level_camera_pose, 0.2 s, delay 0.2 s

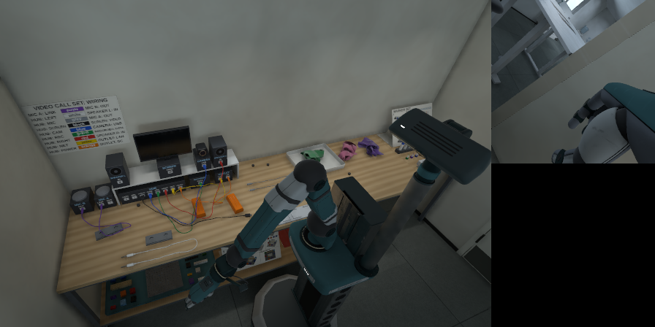R -142 976 378, -32 95 -1, -74 -26 -62, 21, tips 15 22 124, 15 72 125, 6 43 74. Base. Camera 1282, 2 66 75, 100 -3 0
R464744345468595499426474438021t500500500i500500500m500500500 B500500500

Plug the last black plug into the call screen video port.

B500500439
